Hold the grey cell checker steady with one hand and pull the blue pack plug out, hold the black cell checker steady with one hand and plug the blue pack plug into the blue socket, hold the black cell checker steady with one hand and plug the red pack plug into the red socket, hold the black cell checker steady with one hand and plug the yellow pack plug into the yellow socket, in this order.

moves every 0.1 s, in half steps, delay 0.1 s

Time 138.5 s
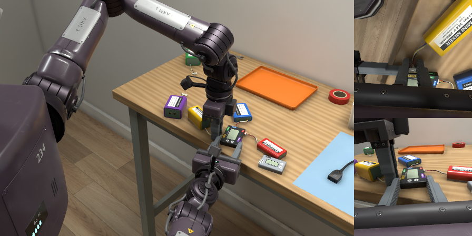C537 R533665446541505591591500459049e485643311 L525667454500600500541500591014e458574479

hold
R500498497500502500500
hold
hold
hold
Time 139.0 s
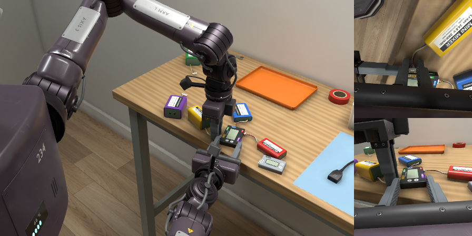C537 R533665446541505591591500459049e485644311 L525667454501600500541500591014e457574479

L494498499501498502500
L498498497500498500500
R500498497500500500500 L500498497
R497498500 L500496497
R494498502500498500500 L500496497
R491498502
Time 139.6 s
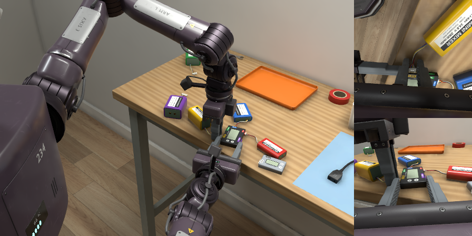C537 R533665445541505591591500459049e485643311 L526667454500600499540500592014e458574478

R490498503 L500496497500498497500
hold
hold
hold
R490498503500496500500 L502498496
hold
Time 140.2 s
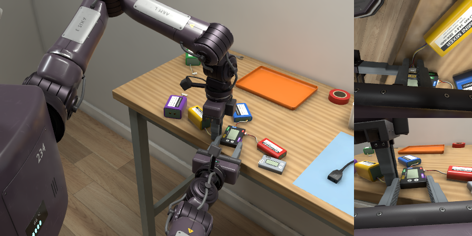C537 R533665445541505591591500459049e485644311 L526667454501600500540500592014e458574479

R488498504 L504496495
R486498505500496500500 L505496496
hold
L506496495
R484498505 L506496495499500496500
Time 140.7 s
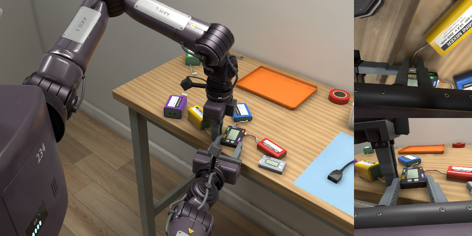C537 R534665445541505591591500459049e485643311 L526667454500600500540500592014e458574478

hold
hold
R486498505 L502496496
L499496498500500497500
R491498502500498500500 L496496501500500500500
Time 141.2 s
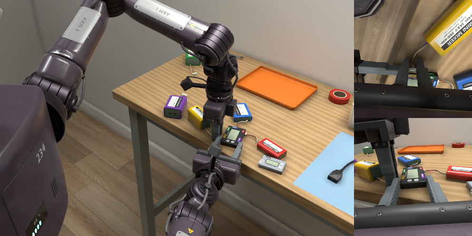C537 R534665445541505591591500459049e485643311 L526667454501600500540500592014e458574478

R496498501500500500500 L493496500
R499498498 L491496502500500500500
R502500496500502500500 L490498500
L493498500
L493498500
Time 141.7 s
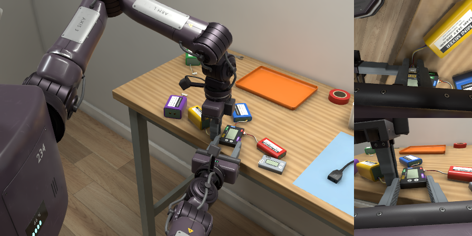C537 R533665446540505591591500460049e485644311 L525667454501600500540500592014e457574479

hold
hold
hold
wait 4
L499498498
L502498499500502500500
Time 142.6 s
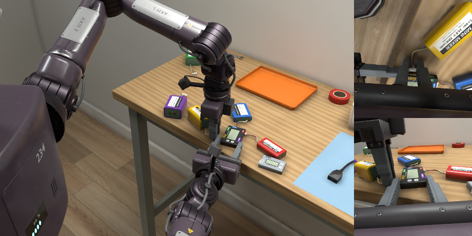C537 R534665445541505591591500459049e485644311 L524667454500600500540500592014e457574479

L505498496500504500500
R496500498 L505498496
R494500499500498500500 L505498496502502499500
R493500500 L505496496
R491500502500496500500 L505496496
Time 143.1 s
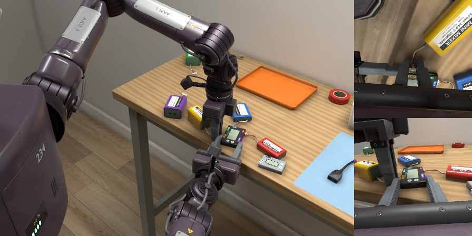C537 R534665445541505591591500459049e485644311 L526667454500600500542500591014e458574478

R490500503 L505496496
L505496496498500497500
hold
hold
R487500502 L503496498500500497500
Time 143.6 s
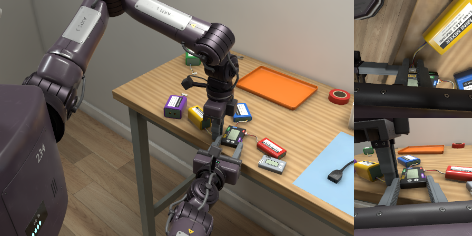C537 R534665445541505591591500459049e485644311 L526667454500600499542500591014e458574478

L505496496
R485500503500494500500 L506496495
R484500505 L508496494499500496500
R480500507 L511496494
R479500508498492501500 L512496493498500494500
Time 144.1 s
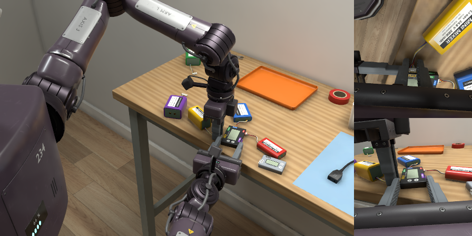C537 R534665445542505591591499458049e485644311 L526667454500600500542500591014e459573477

R476500508 L514496492
R474500509500490500500 L514496492
L514494492
R473500510 L516494491
hold
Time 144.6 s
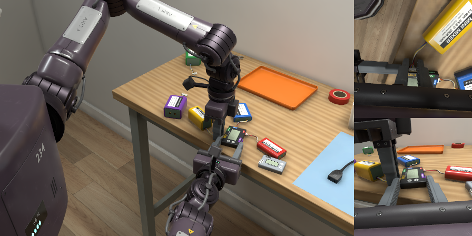C537 R534665445541505591591499459049e485644311 L527667453500600500542500591014e460573477

hold
hold
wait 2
R476500511 L509496496
R477500509 L508496497
R480500507500494500500 L502496499499500496500
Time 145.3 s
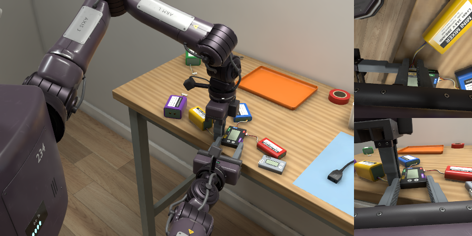C537 R534665445541505591591499459049e485643311 L527667453500600500542500591014e460573477

R486500505500496500500 L497496500500500497500
R491500502500498500500 L494496502
R496500498498500501500 L491496502500500500500
R500500497 L491496502
hold
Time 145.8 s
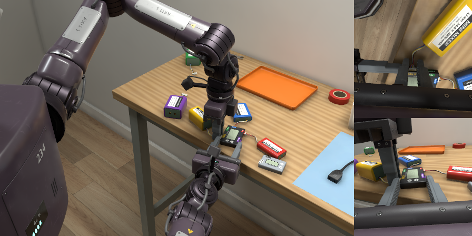C537 R533665446541505591591500459049e485644311 L526667454500600500542500591014e458574478

L497498500
L499498498
R499500496 L500496497
L500496497
hold
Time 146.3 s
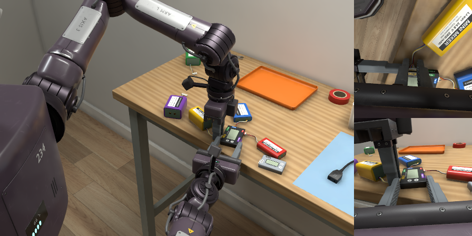C537 R533665446541505591591500459049e485644311 L527667454500600500542500591014e459574478

hold
R497500500500500500517
hold
hold
L499498498
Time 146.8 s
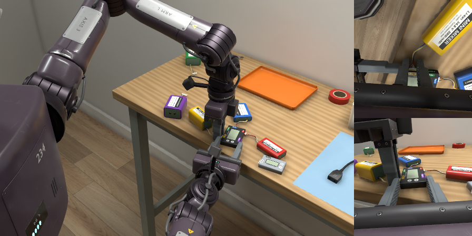C537 R534665445541504591591500459049e485644311 L527667454500600500542500591014e459573477

hold
hold
R496496498
R494494492
R494492485 L497498500500500500510
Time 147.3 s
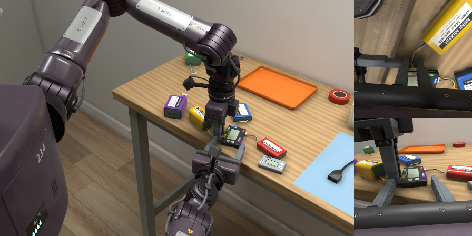C537 R533665445541505591591500459066e485644310 L527667454500600500542500591014e459573477

R489484476 L499498498500500500504
R483472470 L499496498
R481456464 L498492497
R483442463 L496486498
R484434465 L493476500
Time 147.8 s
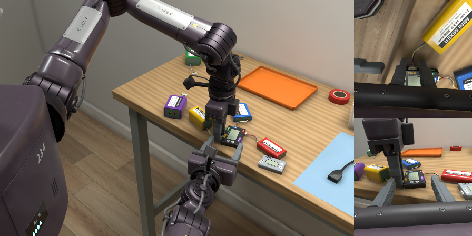C537 R530658438541505591591500459066e486641302 L527666453500600500542500591018e459573477

R483438470 L488462504
R486452478 L476444508e471470491
R491468484 L465430513e457450482
R494482492 L459424515e449446478
L459428515e448448474
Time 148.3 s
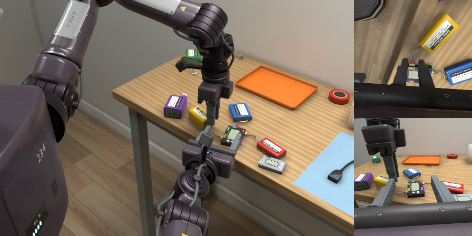C537 R527645432541505591591500459066e487635293 L522652456500600500542500591018e451567476

L468444514e461464477
Re502494503 L477464509e479482488
L488484504
hold
L499498498
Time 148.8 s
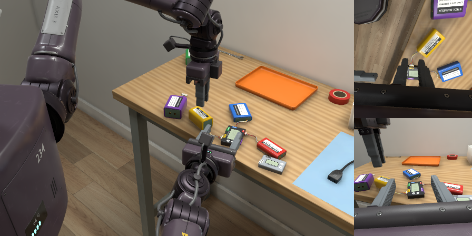C537 R527645432541505591591500459066e487634293 L516642459500600500542500591018e441559472

hold
hold
hold
hold
hold
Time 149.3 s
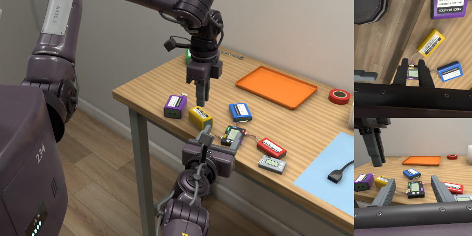C537 R527645432541505591591500459066e487634293 L516642459500600500542500591018e441559472

hold
hold
hold
hold
hold
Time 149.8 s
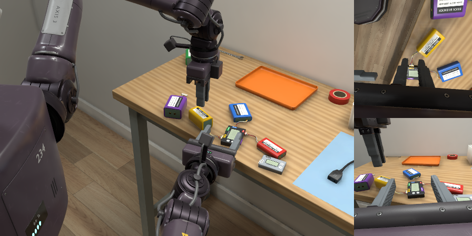C537 R527645432541505591591500459066e487634293 L516642459500600500542500591018e441559472

done
